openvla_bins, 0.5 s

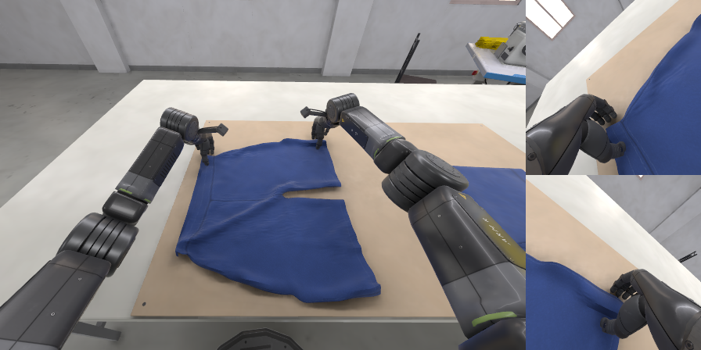R 214 -135 786, -2 70 72, 1 -72 70, 51, tips 15 14 124, 21 80 125, 4 80 126, -13 80 122, -27 83 109. L -196 -67 711, -1 70 72, 0 72 -70, 47, tips 14 -16 124, 21 -78 126, 4 -78 125, -12 -78 122, -28 -80 109. Base. Head -6 38. Camera 482, 1 -70 -72

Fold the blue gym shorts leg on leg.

128 128 128 128 128 128 80 128 133 128 128 124 128 128 124 128 128 124 128 128 125 128 128 128 128 128 128 128 71 128 123 128 128 132 128 128 132 128 128 132 128 128 134 128 128 128 128 128 128
